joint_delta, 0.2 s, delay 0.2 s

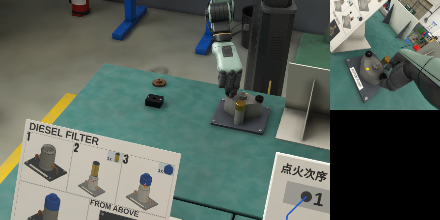R joints -82 -14 134 11 -84 -17, 72 368 93, 0 0 -100, -20 98 0, 10, tips 18 36 150, 22 77 150, 8 53 84, -13 50 75. Torso joints 727. Base. Camera 312 1957 1099, -1 -82 -57, -100 0 2

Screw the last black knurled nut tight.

R500500500500499501507t501496499i500506500m500500500r500500500 B500500500
